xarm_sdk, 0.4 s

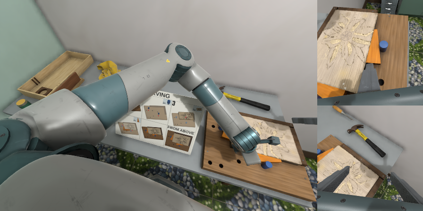R 649 -447 205, 42 32 -85, 61 -79 0, 128. L 453 -282 54, 24 -46 -85, -89 -46 0, 0. Base. Camera 122 27 685, 54 24 -81, 41 -91 0
right.set_servo_cartesian([649.0, -447.3, 204.7, -179.8, -31.8, 37.6])
right.set_gripper_position(850)
left.set_servo_cartesian([452.6, -282.2, 54.1, -179.8, -31.6, -62.6])
left.set_gripper_position(0)
base.move(0.0, 0.0, 0.0)

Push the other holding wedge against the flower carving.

right.set_servo_cartesian([649.4, -448.5, 203.7, -179.7, -31.9, 37.6])
left.set_servo_cartesian([448.8, -268.6, 78.2, -179.8, -32.0, -62.7])
base.move(0.0, -0.1, 0.0)
